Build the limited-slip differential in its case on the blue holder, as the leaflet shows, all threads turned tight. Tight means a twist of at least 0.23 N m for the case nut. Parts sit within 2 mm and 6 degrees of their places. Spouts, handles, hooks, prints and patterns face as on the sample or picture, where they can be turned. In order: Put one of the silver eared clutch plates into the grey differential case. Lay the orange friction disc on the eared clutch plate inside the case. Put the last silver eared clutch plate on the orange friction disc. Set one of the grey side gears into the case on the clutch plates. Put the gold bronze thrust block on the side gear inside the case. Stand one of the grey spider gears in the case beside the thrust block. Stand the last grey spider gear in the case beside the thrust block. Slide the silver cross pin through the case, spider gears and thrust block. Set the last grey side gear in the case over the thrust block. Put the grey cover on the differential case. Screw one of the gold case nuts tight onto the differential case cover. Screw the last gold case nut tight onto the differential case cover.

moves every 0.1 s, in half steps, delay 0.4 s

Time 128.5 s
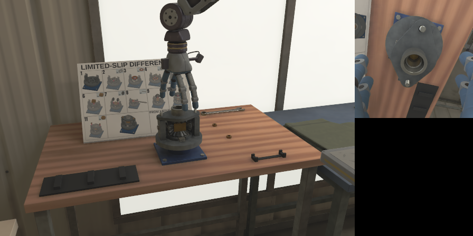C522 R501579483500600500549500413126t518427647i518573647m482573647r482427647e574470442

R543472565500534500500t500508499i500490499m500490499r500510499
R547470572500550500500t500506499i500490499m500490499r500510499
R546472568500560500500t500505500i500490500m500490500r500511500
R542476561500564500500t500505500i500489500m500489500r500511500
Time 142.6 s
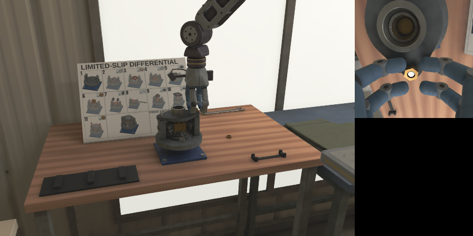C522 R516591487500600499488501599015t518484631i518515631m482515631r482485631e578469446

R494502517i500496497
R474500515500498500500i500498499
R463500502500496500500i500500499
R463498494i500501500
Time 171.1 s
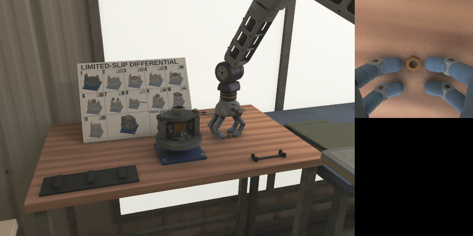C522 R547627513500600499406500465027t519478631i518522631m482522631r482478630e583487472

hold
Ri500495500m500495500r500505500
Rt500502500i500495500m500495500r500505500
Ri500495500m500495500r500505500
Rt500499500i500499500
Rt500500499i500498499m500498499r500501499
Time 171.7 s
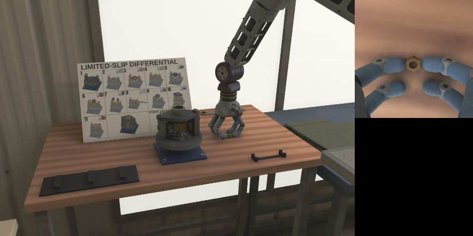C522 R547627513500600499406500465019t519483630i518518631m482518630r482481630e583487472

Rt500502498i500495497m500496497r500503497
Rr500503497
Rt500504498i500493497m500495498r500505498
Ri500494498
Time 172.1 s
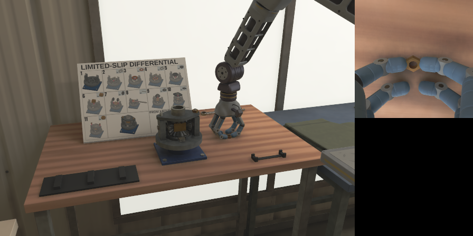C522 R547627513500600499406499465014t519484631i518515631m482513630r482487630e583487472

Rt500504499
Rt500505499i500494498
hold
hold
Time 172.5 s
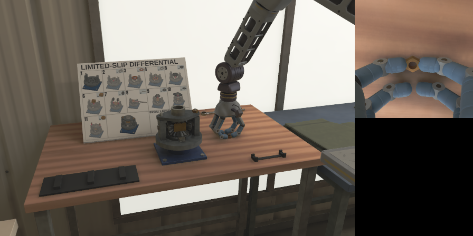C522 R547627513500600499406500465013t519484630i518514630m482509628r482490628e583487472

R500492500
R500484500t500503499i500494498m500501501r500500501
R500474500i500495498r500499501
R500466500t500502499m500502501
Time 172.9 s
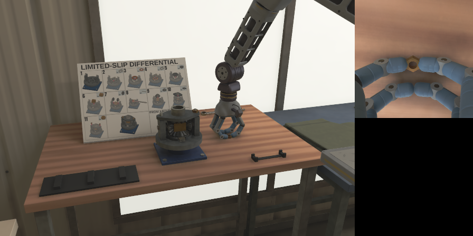C522 R547627513500600499406500465012t519485630i518514630m482507628r482492627e583487472

R498444500500496500500i500496498r500498501
R493422496500490500500m500502501r500498501
R480406489500474498500t500502499i500497499r500498501
R467404482500458498500
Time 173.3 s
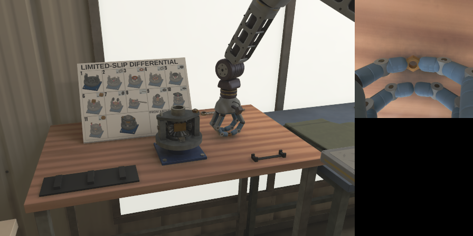C522 R547623513500600499406499465013t519485631i518514631m482508628r482492628e584485471

R456416476500442500500i500496498
R451430470500436500500r500501500
R442444464500434500500t499503498m500499499
R437452463500434500500i500495497
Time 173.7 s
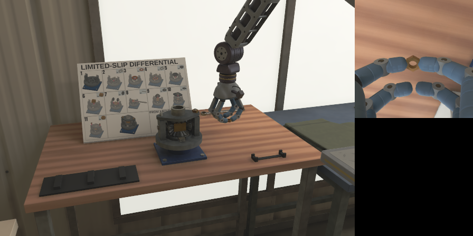C522 R544607512500600500412500453013t519485631i518514631m482510629r482490629e587476466

R433460462500432500500r500501499
R431466460498432500500
R429470459498434500500t500504498i500495498m500499500r500501499
R427472459500434500500i500494498m500498500
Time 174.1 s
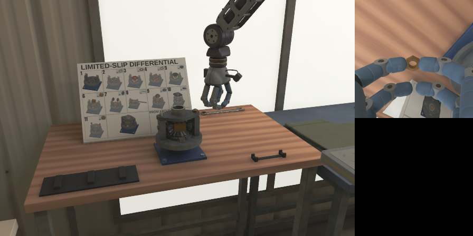C522 R533594506500600500440500420013t518485631i518514631m482510629r482490629e587469457

R427474459500434500500r500502500
R428474457500434500500i500494497r500501500
R428476457500434500500
R428478457500432502500t501503498i500495497m500501500r500499500
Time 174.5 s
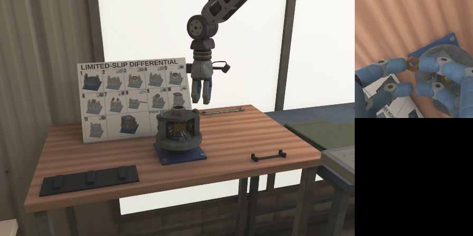C522 R519587498500600499483499401013t518485630i518513630m482509628r482491628e582468452

R425482458500432502500t501502499i500496499m500502501r500498501
R422488456500436500500i500497499m500503501
R420504453500444500500t500502499r500498501
R424522456500456500500
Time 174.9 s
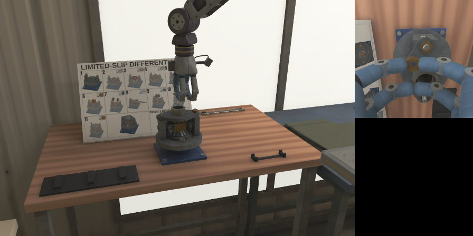C522 R505582489500600500529500404012t518485631i518513631m482508628r482492628e575471446

R447534470500474500500
R473538484500488500500t500503499i500496498m500499500r500501500
R493524496i500495497m500498499r500501499
R498510500500500502500t500504498
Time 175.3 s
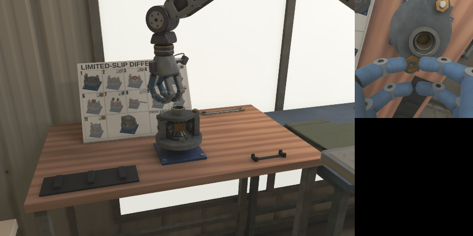C522 R489581480500600500566500425013t519484631i518514631m482510629r482490629e567477442

Rt500503498
hold
hold
R500510498t500504498
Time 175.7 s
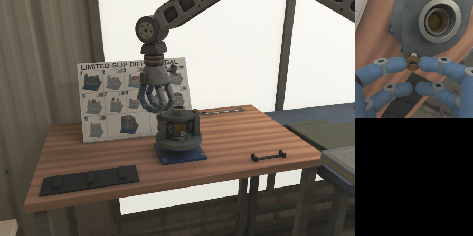C522 R484587477501600500573499431013t519484631i518513631m482509629r482490629e562484441

R500520498r500501500
R502524498
R500516500500502500500
R500508502500510500500
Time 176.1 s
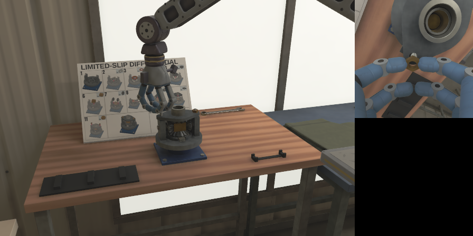C522 R484587477500600500572500431013t519484631i518513630m482509628r482491628e562483441

R497504503500524500500
R495502505500552500500
R492502508500576500500
R493502513500594500500
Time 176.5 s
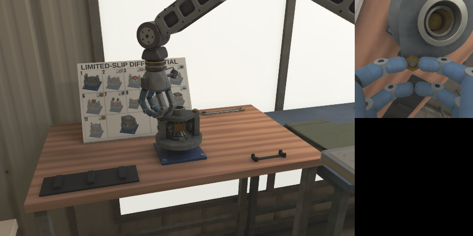C522 R484591477500600500572500430013t519485630i518514630m482509628r482492628e561485441

R495502513500598500500
R497502514500586500500
R500502510500568500500
R501500506500540500500
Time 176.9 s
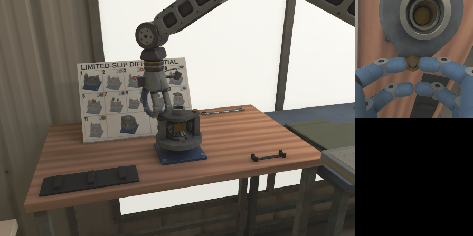C522 R483591478500600500539500408012t519485630i518514630m482509628r482492628e561486442

R500500502
R500502500500504502500
hold
R500500500500500500500
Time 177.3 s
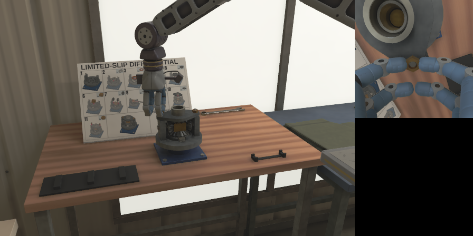C522 R483591480500600500485500401012t519485630i518513630m482509628r482492628e560488443

R499502496t500501499i500497499
R496502489t500499500i500499500
R505500489i500501500m500501500r500499500
R520500492i500502500
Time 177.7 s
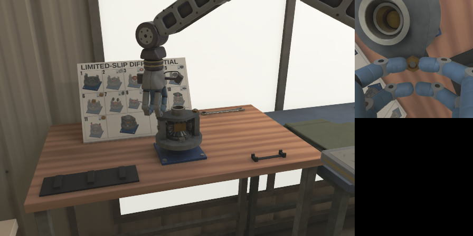C522 R483591480500600499481499402012t519485630i518513630m482509628r482492628e560488443

R524502501500498500500t500501499i500503500m500502500r500498500
R511502513i500501500
R489500520500498500500t500501500m500503501r500497501
R471498518500498500500m500504501r500496501
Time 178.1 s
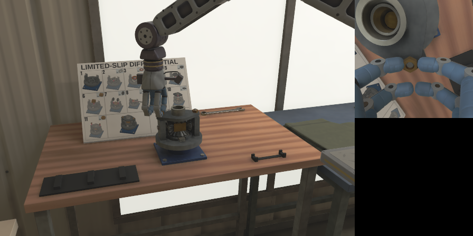C522 R483591479500600500482500402016t519481631i518513630m482509628r482491628e560487443

R463500508i500500501m500504501r500496501
R467500499500498500500t500501500i500497499m500503501r500497501
R489502487500498500500i500496499
R511500478i500498499
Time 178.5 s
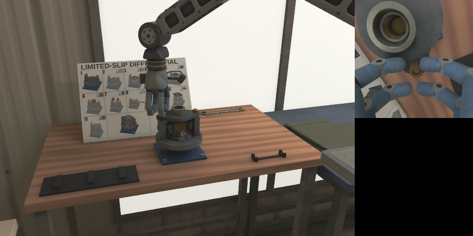C522 R484591481500600499483499401018t519483630i518517631m482511629r482489629e561486444

R529500482500498500500r500499501
R539498492500498500500
R530502503500498500500t500504499
R511500513500498500500
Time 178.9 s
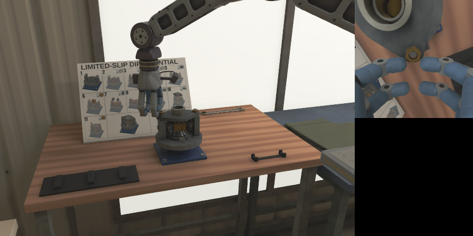C522 R480591481500600499484499401015t519484630i518515631m482514630r482486630e558491444

R487502520m500501501
R469500518500498500500i500501500
R464500506
R468500497500498500500i500496499
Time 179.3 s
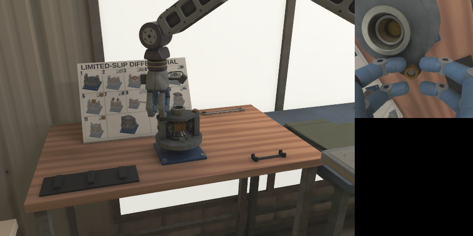C522 R486591480500600500486500401015t519484631i518515630m482515630r482485630e562485443

R489500485500498500500
R513500480
R531498482500498500500
R539500492500498500500
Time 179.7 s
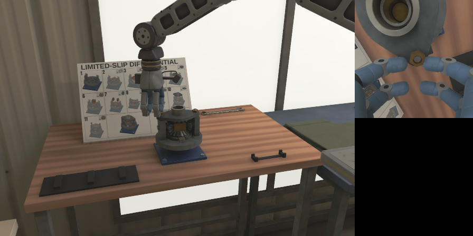C522 R480591482500600500487500401017t519485631i518518631m482515631r482485630e559490444

R530502503500498500500
R511500515500498500500
R487500520
R468500515500498500500
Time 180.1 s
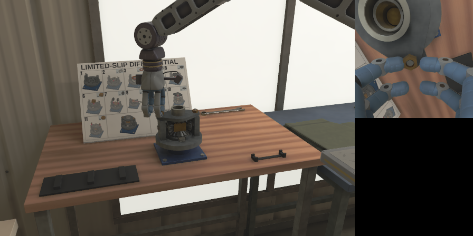C522 R483591479500600500489500401017t519482632i518515631m482515631r482485630e560488443

R462500504
R468500495500498500500
R491500486500498500500
R513500480
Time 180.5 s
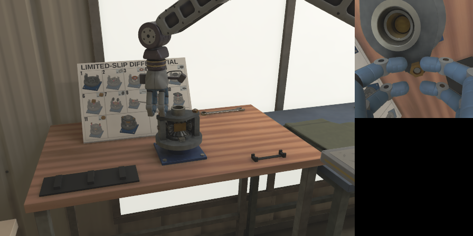C522 R484591481500600499490499401016t519485631i518517631m482515631r482485630e561486444

R530500484500498500500
R538500494
R530502503500498500500
R509500514
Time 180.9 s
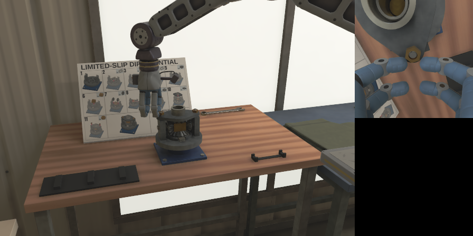C522 R480591480500600500491500400014t519485631i518515631m482515631r482485630e558491443

R487500520500498500500
R470500516
R462500504500498500500
R469500493
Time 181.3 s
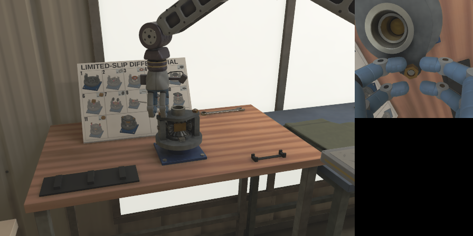C522 R486591479500600500493500400015t519484631i518515631m482515631r482485630e562485442

R491500486500498500500
R515500481500498500500
R530500486500498500500
R538500494500498500500
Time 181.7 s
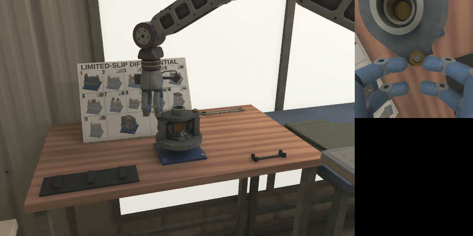C522 R480591481500600500494500400017t519485631i518518632m482515631r482485630e559490444

R530502505500498500500
R509500514500498500500
R486500517
R468500513500498500500
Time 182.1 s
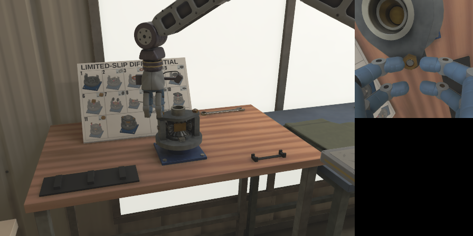C522 R483591479500600500495500400017t519482632i518515631m482515631r482485630e560488442

R462502504
R469502493500498500500
R491500484500498500500i500496498
R515498481
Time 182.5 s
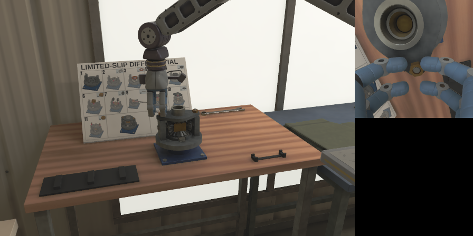C522 R484591481500600499497499400016t519485631i518517631m482515631r482485630e561486443

R532498487500498500500
R540502497i500501500
R530502505500498500500
R509500514500498500500t499504498
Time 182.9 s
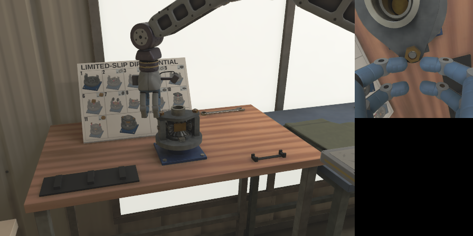C522 R480591479500600500498500400014t519485631i518515630m482515631r482485630e558491443

R485500519t500501499
R468500513500498500500
R463502502t500499500i500499500
R469502491500498500500i500495499
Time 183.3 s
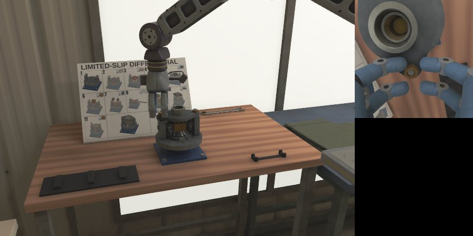C522 R486591479500600500500500400015t519484631i518516630m482515631r482485630e562485442

R491502484500498500500
R515498481
R532498487500498500500
R539500499i500501500
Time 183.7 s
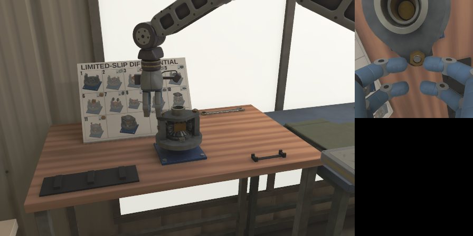C522 R480591481500600500501500400018t519485630i518519631m482515631r482485630e559490443

R531502507500498500500t500504499i500501500
R509500516500498500500t500504499
R486500517
R466500513500498500500
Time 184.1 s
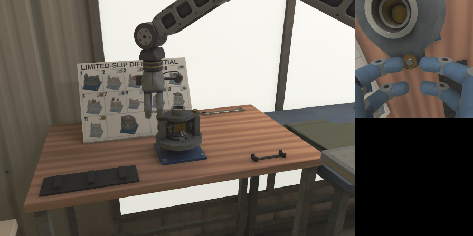C522 R483591479500600500502500400018t518481632i518515631m482515631r482485630e560488442

R461500499t500499500
R469502491500498500500i500496499
R493500484500498500500i500495498
R517500481
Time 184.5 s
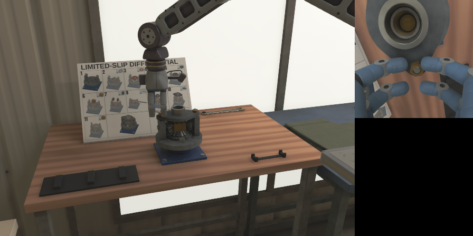C522 R484591481500600499503499400017t518485631i518518631m482515631r482485630e561487443

R525498489500498500500i500499500
R516502504
R506502510t500504498
hold
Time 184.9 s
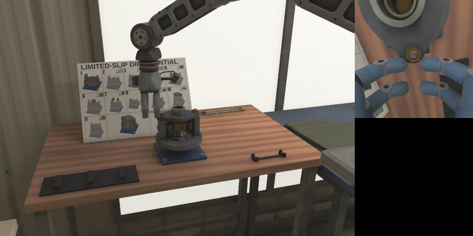C522 R480591479500600500505500400015t518484631i518516631m482515631r482485630e558491443

Rt500503499
hold
hold
R500500492
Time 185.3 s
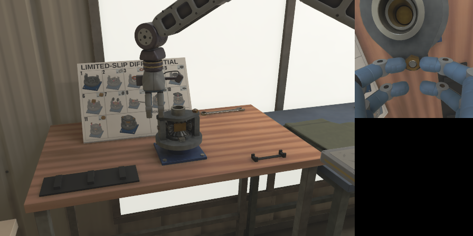C522 R483591480500600499506499400015t518484631i518515631m482515631r482485630e560488443

R503500486i500500499
R514500491t501502499
R526502502500498500500
R516502512
R496500518t500503499
R474500515500498500500t499500500
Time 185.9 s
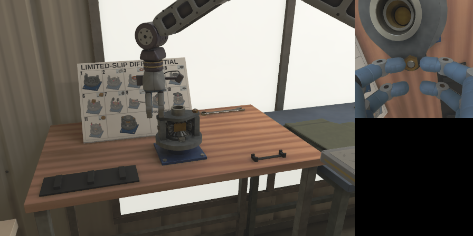C522 R483591479500600500506500400017t518482632i518515630m482515631r482485630e560487442

R464500504t499498501
R464500494
R478500487500498500500i500495499
R504500482i500495499
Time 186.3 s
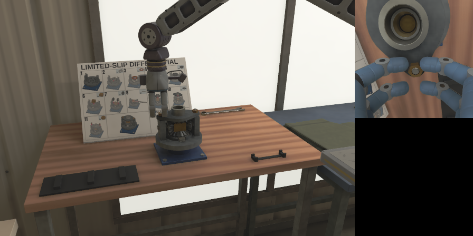C522 R485591481500600499507499400014t519486630i518517630m482515631r482485630e561486443

R526500483500498500500i500498500
R538500494i500500501
R537502506500498500500i500501500
R517502514500498500500t501505498i500501500
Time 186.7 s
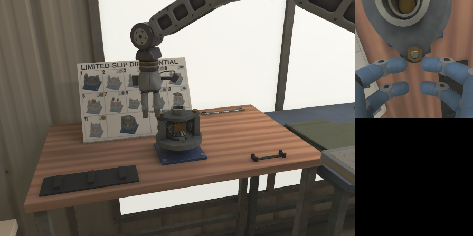C522 R479591479500600499508499400015t518484631i518516630m482515631r482485630e558491443

R496500518500498500500t501504498
R473500512t500501499
R462500504500498500500
R463500494
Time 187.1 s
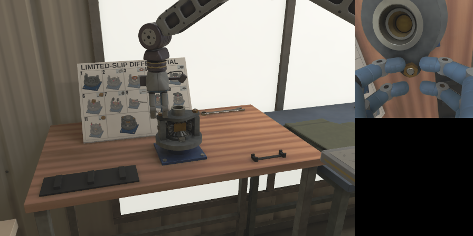C522 R486591479500600500510500400016t518483631i518515631m482515631r482485630e561485442

R481500485500498500500i500495498
R506498481500498500500
R526500485
R537500498500498500500i500500501
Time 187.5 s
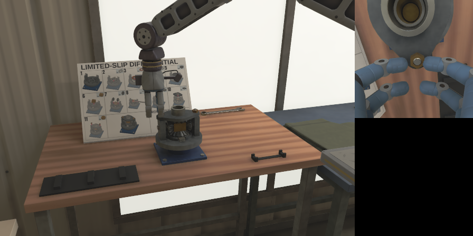C522 R481591480500600499511499401018t518485630i518519632m482515631r482485630e560489443

R537502506500498500500i500501500
R518502512500498500500
R496500518500498500500t500503499
R474502515t500501500
